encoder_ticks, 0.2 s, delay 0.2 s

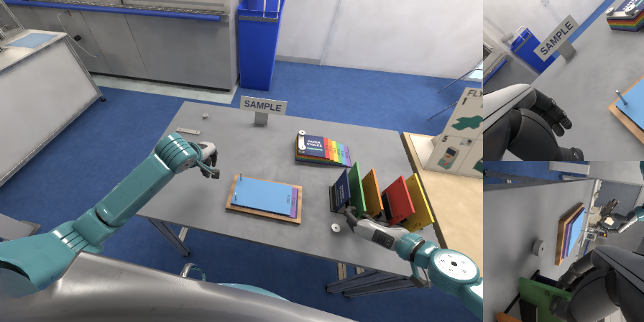R joints -5 59 -32 105 -60 9 34, 412 -274 66, 83 0 -56, 0 100 0, 5, tips 16 39 122, 21 57 124, 4 61 124. L joints 16 27 -28 116 10 -82 35, 447 196 110, 0 0 -100, -100 1 0, 29, tips 15 -25 125, 21 -69 125, 4 -69 126. Torso joints 437. Base. Camera 105 16 636, 60 13 -79, 21 -98 0
1992,2724,1687,3247,1363,2153,2434,5,16,39,122,21,57,124,4,61,124,2227,2356,1728,3366,2167,1119,2448,29,15,-25,125,21,-69,125,4,-69,126,437,0,0,2048

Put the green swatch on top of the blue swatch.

2003,2722,1678,3241,1360,2153,2438,13,16,32,124,21,62,126,4,56,126,2226,2356,1729,3366,2167,1119,2448,29,15,-24,124,21,-69,125,4,-69,126,437,0,0,2048
